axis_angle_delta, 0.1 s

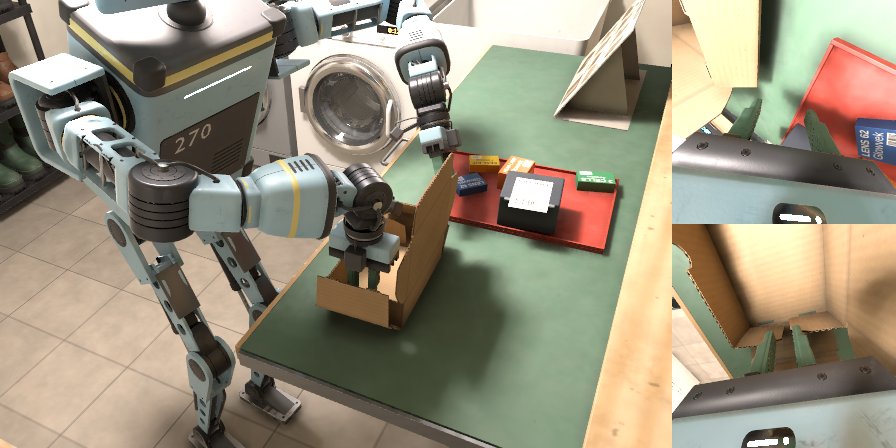R 536 -60 897, -3 -2 -100, 97 22 -4, 24. L 497 285 915, 51 -36 -78, -20 84 -51, 60. Base. Camera 1069 -723 1662, -54 60 -59, 77 63 -5

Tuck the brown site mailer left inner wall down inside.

right position: -0.1 -0.1 -0.8; rotation: -0.21 0.95 -0.24 0.4; gripper: 2.5
left position: 0.0 0.0 -0.1; rotation: 0.13 0.82 0.56 0.2
base: 0.0 0.0 0.0
